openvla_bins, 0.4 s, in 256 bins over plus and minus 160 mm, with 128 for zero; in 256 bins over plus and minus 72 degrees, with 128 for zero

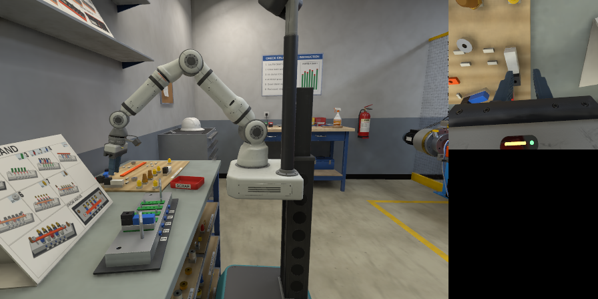R -470 91 1007, -19 97 18, -4 17 -98, 32. Base. Camera 347, -2 -98 -18

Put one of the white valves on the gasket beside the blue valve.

120 126 142 128 128 129 75 128 128 128
